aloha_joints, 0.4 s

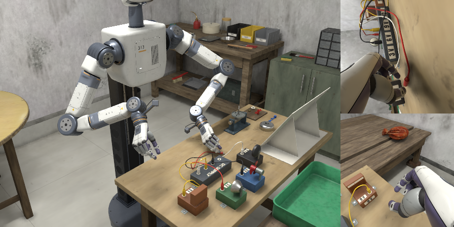R joints -5 36 -21 135 -12 -89 110, 457 -263 187, 53 25 -81, 43 -90 0, 11, tips 15 28 124, 15 66 125, 6 44 74, -10 40 66, -22 39 60. L joints 46 42 -108 107 -35 -60 47, 474 142 27, 70 36 -62, -49 87 -5, 11, tips 15 -28 125, 15 -66 125, 6 -44 74, -10 -40 66, -22 -39 60. Torso joints 833. Base. Camera 1298 -981 937, -64 62 -46, 70 72 -2
[0.800, 0.728, -1.880, 1.859, -0.604, -1.050, 0.820, 0.12, 0.015, -0.028, 0.125, 0.015, -0.066, 0.125, 0.006, -0.044, 0.074, -0.010, -0.040, 0.066, -0.022, -0.039, 0.060, -0.080, 0.625, -0.372, 2.359, -0.202, -1.555, 1.918, 0.12, 0.015, 0.028, 0.124, 0.015, 0.066, 0.125, 0.006, 0.044, 0.074, -0.010, 0.040, 0.066, -0.022, 0.039, 0.060, 0.833, 0.000, 0.000, 0.000]

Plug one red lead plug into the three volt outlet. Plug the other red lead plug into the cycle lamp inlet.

[0.774, 0.709, -1.877, 1.801, -0.634, -1.023, 0.849, 0.12, 0.015, -0.028, 0.125, 0.015, -0.066, 0.125, 0.006, -0.043, 0.074, -0.010, -0.040, 0.066, -0.021, -0.039, 0.059, -0.079, 0.625, -0.372, 2.359, -0.202, -1.555, 1.918, 0.12, 0.015, 0.028, 0.125, 0.014, 0.066, 0.125, 0.006, 0.044, 0.074, -0.010, 0.040, 0.065, -0.021, 0.039, 0.060, 0.833, 0.000, 0.000, 0.000]
